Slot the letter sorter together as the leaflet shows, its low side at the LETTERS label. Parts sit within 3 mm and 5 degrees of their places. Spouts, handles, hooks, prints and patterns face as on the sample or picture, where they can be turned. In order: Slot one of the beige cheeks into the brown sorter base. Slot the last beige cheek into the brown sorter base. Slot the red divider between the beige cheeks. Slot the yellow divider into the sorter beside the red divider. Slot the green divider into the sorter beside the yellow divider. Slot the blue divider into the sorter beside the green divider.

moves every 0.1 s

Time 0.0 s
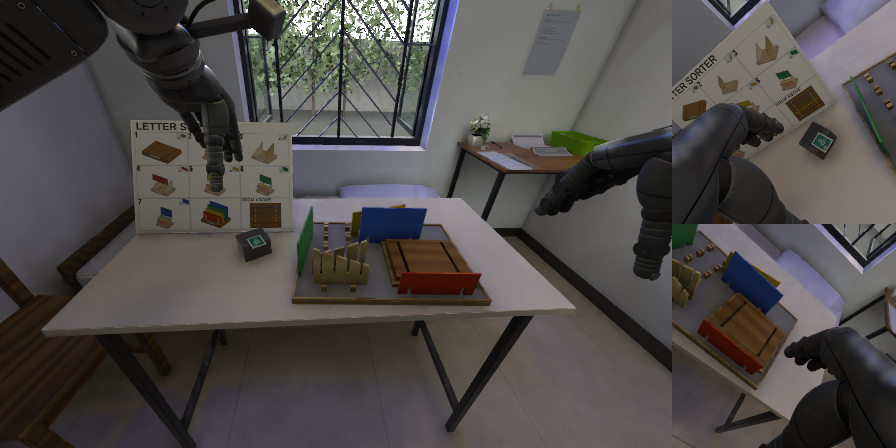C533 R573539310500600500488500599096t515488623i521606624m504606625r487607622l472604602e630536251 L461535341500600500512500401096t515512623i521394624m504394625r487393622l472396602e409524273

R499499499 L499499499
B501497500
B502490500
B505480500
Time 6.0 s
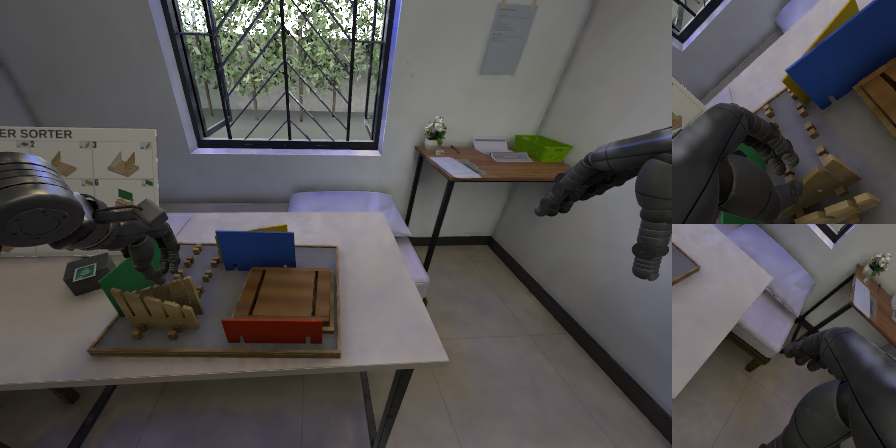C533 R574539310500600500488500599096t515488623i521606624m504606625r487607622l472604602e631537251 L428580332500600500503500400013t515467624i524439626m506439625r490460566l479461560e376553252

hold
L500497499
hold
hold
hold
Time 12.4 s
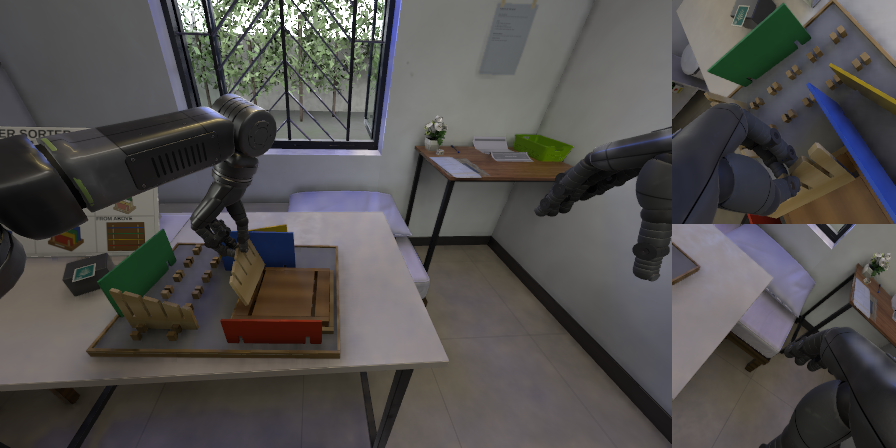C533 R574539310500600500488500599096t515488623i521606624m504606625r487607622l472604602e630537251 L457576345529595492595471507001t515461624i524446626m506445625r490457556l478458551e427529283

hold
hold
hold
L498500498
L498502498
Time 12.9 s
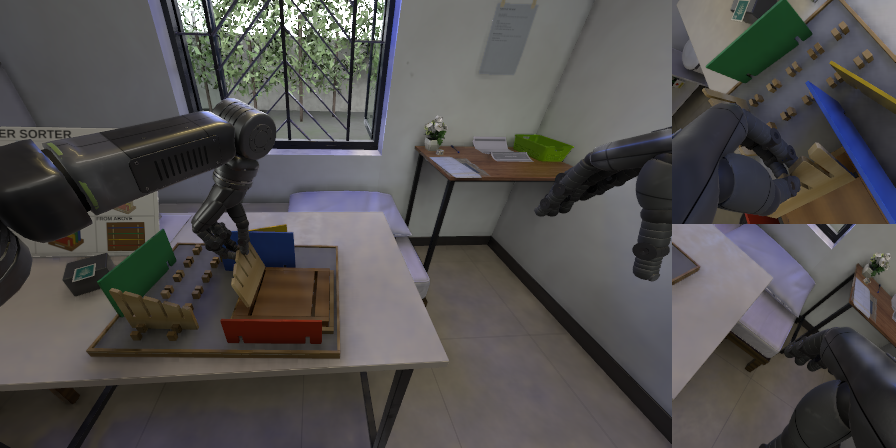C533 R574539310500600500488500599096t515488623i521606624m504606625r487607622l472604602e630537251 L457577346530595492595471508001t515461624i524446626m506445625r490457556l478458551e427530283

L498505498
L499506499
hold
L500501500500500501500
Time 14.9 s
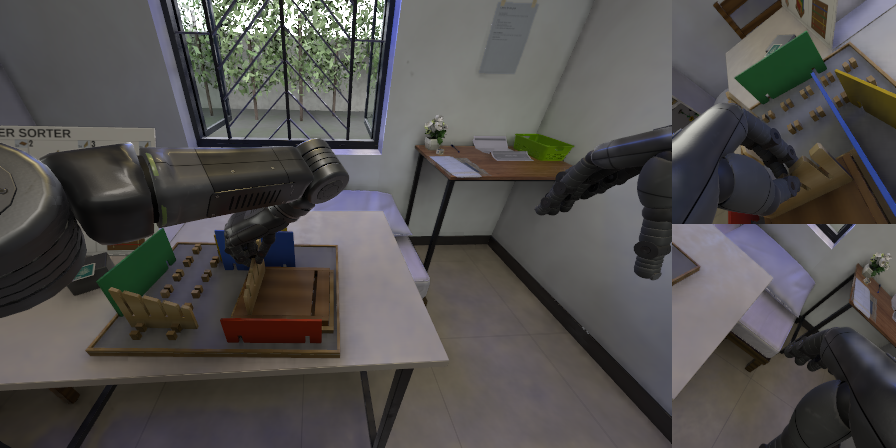C533 R573539310500600500488500599096t515488623i521606624m504606625r487607622l472604602e630536251 L464580344490599506599509505001t515461624i524446626m506445625r490457556l478458551e442526284

hold
hold
hold
L500498498
L500497498
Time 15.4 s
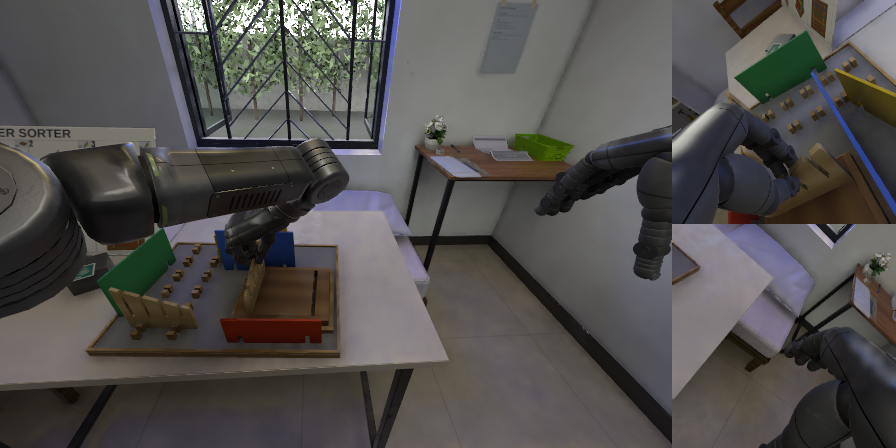C533 R573539310500600500488500599096t515488623i521606624m504606625r487607622l472604602e630536251 L464580343491599506599509505001t515461624i524446626m506445625r490457556l478458551e442526284

L499495498t503484494i498510496m500507497
L499491499
L499489499
L499491499
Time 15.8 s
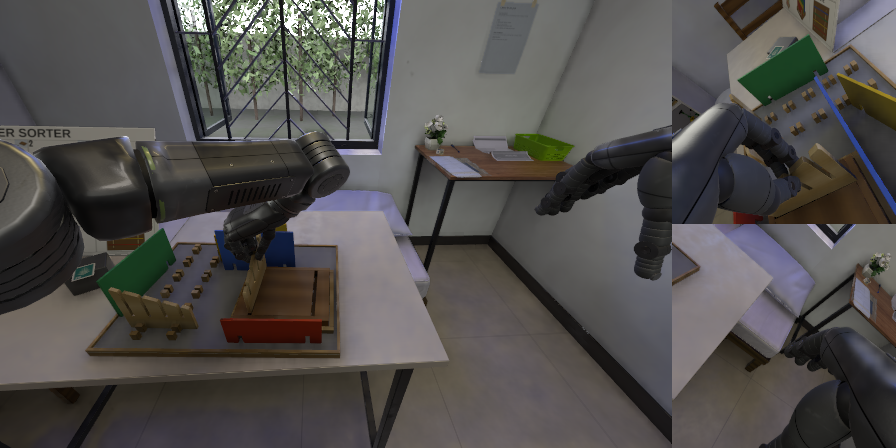C533 R573539310500600500488500599096t515488623i521606624m504606625r487607622l472604602e630536251 L464578343491599506599509505001t515461624i524446626m507445625r490457556l478458551e442525283

hold
hold
L499499499
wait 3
L499499498
hold
hold
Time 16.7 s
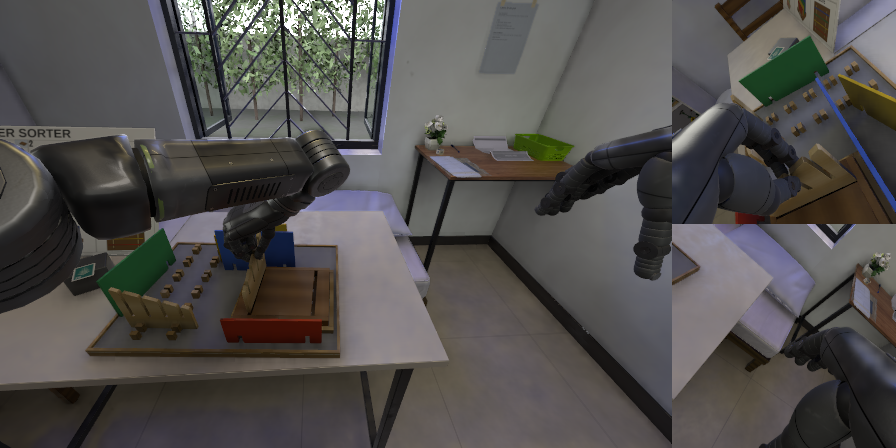C533 R573539310500600500488500599096t515488623i521606624m504606625r487607622l472604602e630536251 L464577343491599506599509505001t515461624i524446626m507445625r490457556l478458551e442524283

hold
L498494499499500498500
L498490499498499495500
L496485499497499491500e497492497
L496484500496499489500e497490495
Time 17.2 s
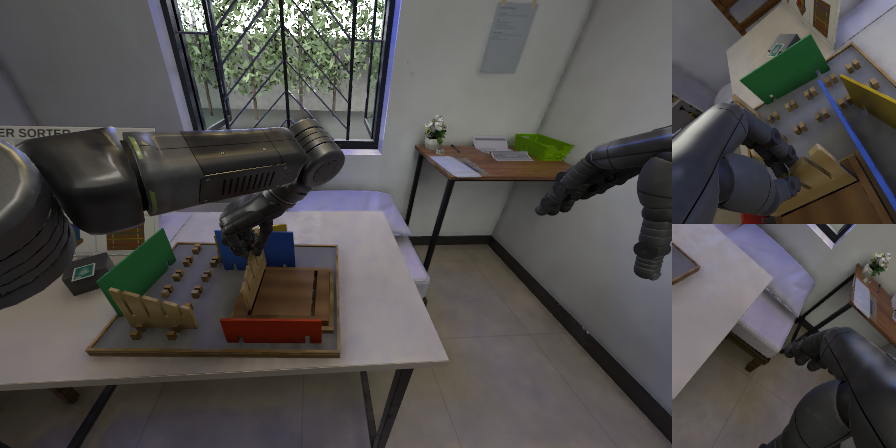C533 R573539310500600500488500599096t515488623i521606624m504606625r487607622l472604602e630536251 L464575343496600504600503506001t515461624i524446626m507445625r490457556l478458551e440523283

L492485501495499486500e493493497
L490492501494498485500e488501499
L486503502494498485500e483508502
L485509503495499487500e483509502
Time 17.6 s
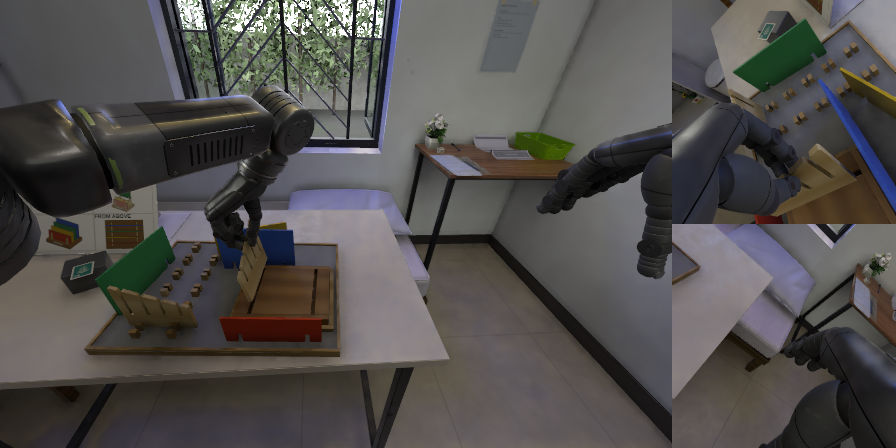C533 R573539310500600500488500599096t515488623i521606624m504606625r487607622l472604602e630536251 L461571344515599497599485508001t515461624i524446626m507445625r490457556l478458551e436522281

L485511502496499489500
L488511501497499491500
L491509500497499493500
L493506500498499495500
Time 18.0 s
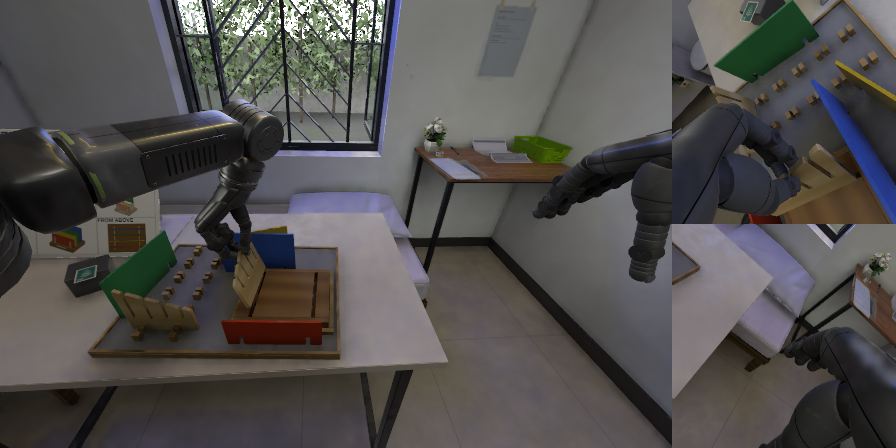C533 R574540311500600500488500599096t515488623i521606624m504606625r487607622l472604602e630537251 L457577345528596492596473511001t515461624i524446626m507445625r490457556l478458551e430527283

L495503500499499497500
hold
hold
hold
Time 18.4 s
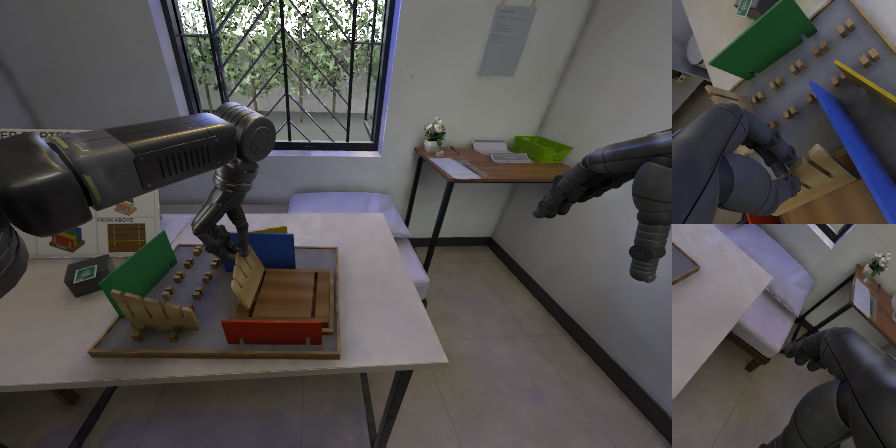C533 R574540310500600500488500599096t515488623i521606624m504606625r487607622l472604602e630537251 L456578346530595491595471512001t515461624i524446626m507445625r490457556l478458551e429527283

L499500499500500499500
L499501499
L499504499
L499505499
